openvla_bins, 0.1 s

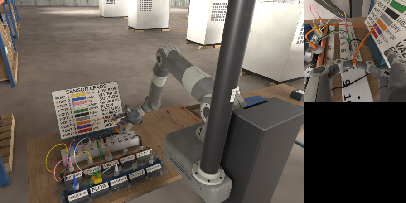R -213 176 1357, -78 62 8, -26 -45 86, 6, tips 0 -18 158, 30 92 177, 0 12 161, -30 103 174. Base. Camera 898, 3 -89 -45

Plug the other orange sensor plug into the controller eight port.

128 129 128 128 128 128 0 128 128 128 128 128 128 128 128 128 128 128 128 128 128 128
